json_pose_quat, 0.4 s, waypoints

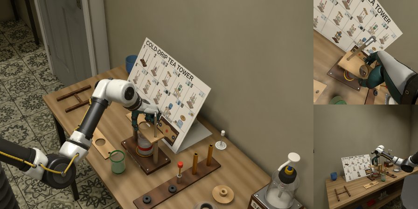R 513 -470 163, -9 -1 -100, 90 -42 -8, 54, tips 15 13 124, 22 83 126, 4 83 126, -10 43 57, -22 42 52. Base. Camera -324 -979 1148, 65 36 -67, 48 -88 0
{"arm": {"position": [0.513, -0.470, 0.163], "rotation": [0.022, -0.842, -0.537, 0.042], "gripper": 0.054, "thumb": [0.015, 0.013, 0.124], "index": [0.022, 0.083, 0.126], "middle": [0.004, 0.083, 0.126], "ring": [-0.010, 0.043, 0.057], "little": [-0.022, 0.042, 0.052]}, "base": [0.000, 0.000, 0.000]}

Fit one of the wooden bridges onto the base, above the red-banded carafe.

{"arm": {"position": [0.513, -0.470, 0.148], "gripper": 0.040, "thumb": [0.015, 0.021, 0.124], "index": [0.021, 0.079, 0.125], "middle": [0.004, 0.080, 0.126], "ring": [-0.010, 0.042, 0.057], "little": [-0.021, 0.041, 0.051]}}
